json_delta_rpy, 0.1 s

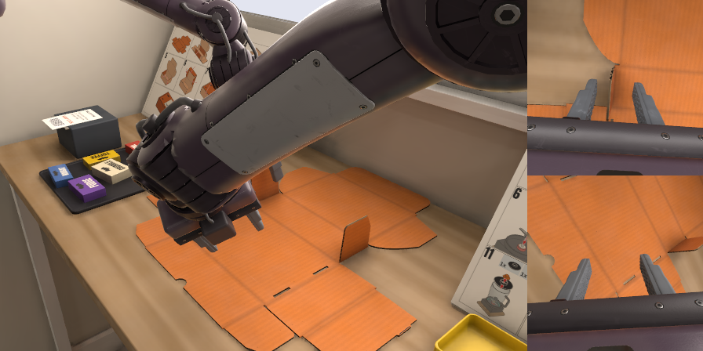R 347 -96 97, 54 27 -80, 81 -44 40, 60. L 543 68 66, 34 0 -94, 0 -100 0, 44. Base. Camera 38 -542 471, 56 69 -47, 78 -63 0

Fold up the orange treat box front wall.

{"right": {"position": {"x": -16.1, "y": 6.2, "z": -6.9}, "rotation": {"roll": -3.2, "pitch": -3.1, "yaw": 6.0}}, "left": {"position": {"x": 2.7, "y": 0.6, "z": -7.7}}}
